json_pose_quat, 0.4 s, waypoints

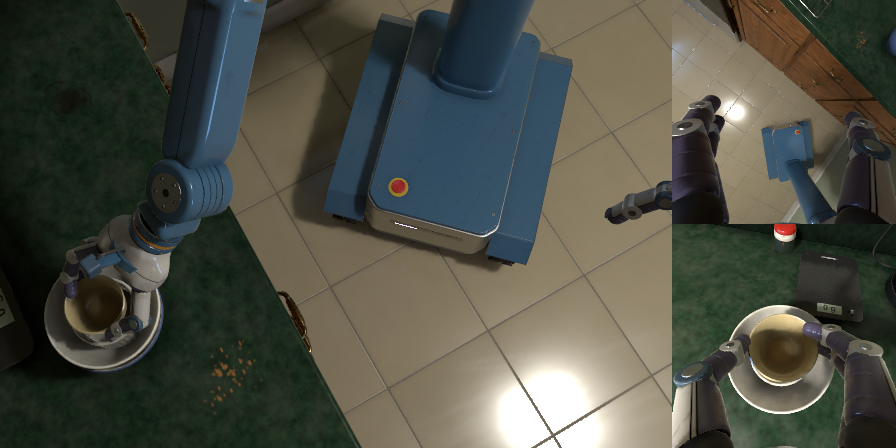R 760 -406 136, 56 -48 -68, -57 -81 11, 61, tips 0 -43 146, 12 27 146, -12 42 147. L 570 212 341, 34 -24 -91, -18 -97 19, 126, tips 0 75 145, 12 -74 147, -12 -74 147. Camera 850 -66 1068, -28 -8 -96, -27 96 0
{"right": {"position": [0.760, -0.406, 0.136], "rotation": [0.168, 0.879, -0.254, 0.366], "gripper": 0.061, "thumb": [0.000, -0.043, 0.146], "index": [0.012, 0.027, 0.146], "middle": [-0.012, 0.042, 0.147]}, "left": {"position": [0.570, 0.212, 0.341], "rotation": [0.109, 0.975, -0.070, 0.182], "gripper": 0.126, "thumb": [0.000, 0.075, 0.145], "index": [0.012, -0.074, 0.147], "middle": [-0.012, -0.074, 0.147]}}

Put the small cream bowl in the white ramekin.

{"right": {"position": [0.761, -0.408, 0.104], "rotation": [0.168, 0.879, -0.254, 0.367], "gripper": 0.044, "thumb": [0.000, -0.030, 0.145], "index": [0.012, 0.024, 0.145], "middle": [-0.012, 0.025, 0.145]}}
